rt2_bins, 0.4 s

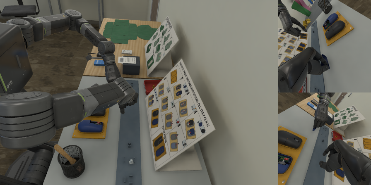R 512 -5 903, 0 1 -100, 21 98 1, 11, tips 15 28 124, 15 65 125, 6 44 75, -10 40 66, -21 39 60. L 441 213 838, 16 5 -99, -21 98 2, 0, tips 14 -40 125, 17 -54 126, 7 -43 69, -10 -41 62, -21 -40 56. Base. Camera 525 -576 1493, 6 76 -65, 100 -2 7

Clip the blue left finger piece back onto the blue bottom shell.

0 128 128 128 128 128 128 225 128 128 128 128 128 128 128 128 128 128 128 128 128 128 128 127 120 128 138 95 157 255 128 128 128 128 128 128 128 128 128 128 128 128 128 128 128 128 128 128
